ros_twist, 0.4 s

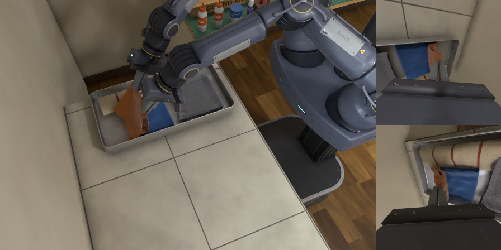R 667 -174 133, 52 14 -84, -85 0 -53, 3. L 667 -78 134, 53 -14 -84, 85 0 53, 4. Base. Camera 730 455 874, -18 -50 -85, -93 36 -1

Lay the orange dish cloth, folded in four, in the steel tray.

right_twist: {linear: {x: -0.096, y: -0.002, z: -0.089}, angular: {x: 0.01, y: 0.09, z: 0.00}}
right_gripper: {position: 0.000}
left_twist: {linear: {x: -0.097, y: -0.001, z: -0.093}, angular: {x: 0.00, y: 0.09, z: 0.02}}
left_gripper: {position: 0.000}
cmd_vel: {linear: {x: 0.000, y: 0.000}, angular: {z: 0.000}}
